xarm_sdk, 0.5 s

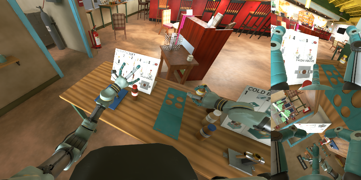R 506 -382 1055, 84 36 -40, -54 63 -56, 47, tips 0 -32 132, 27 16 133, -27 16 133. L 656 -26 1132, 69 -68 25, -59 -34 73, 142, tips 0 82 147, 71 -41 147, -71 -41 147. Base. Camera 105 -7 1535, 68 -4 -73, -6 -100 0
right.set_servo_cartesian([505.8, -381.6, 1054.7, -125.5, 46.4, -94.0])
right.set_gripper_position(283)
right.move_thumb(0.0, -31.6, 132.3)
right.move_index(27.5, 15.9, 132.9)
right.move_middle(-27.4, 15.7, 132.8)
left.set_servo_cartesian([655.9, -26.3, 1132.0, 71.0, -39.6, 58.0])
left.set_gripper_position(850)
left.move_thumb(0.0, 82.0, 146.6)
left.move_index(71.1, -41.0, 146.5)
left.move_middle(-71.1, -41.0, 146.5)
base.move(0.0, 0.0, 0.0)

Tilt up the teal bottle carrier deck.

right.set_servo_cartesian([527.9, -394.0, 1019.1, -138.8, 24.2, -104.0])
right.set_gripper_position(285)
right.move_thumb(0.0, -31.7, 132.2)
right.move_index(27.7, 16.0, 133.0)
right.move_middle(-27.5, 15.6, 132.7)
left.set_servo_cartesian([629.8, -99.0, 1111.5, 75.5, -18.6, 63.3])
base.move(-0.1, 0.0, 0.0)
